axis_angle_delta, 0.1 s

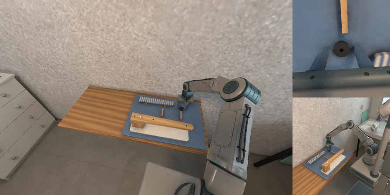R 653 81 35, 0 1 -100, -14 99 1, 55. Base. Camera 0 174 771, 66 21 -72, 30 -95 0

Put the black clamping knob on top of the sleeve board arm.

position: 0.0 0.0 -0.7; rotation: 0.13 -0.99 -0.02 0.1
base: 0.0 0.0 0.0
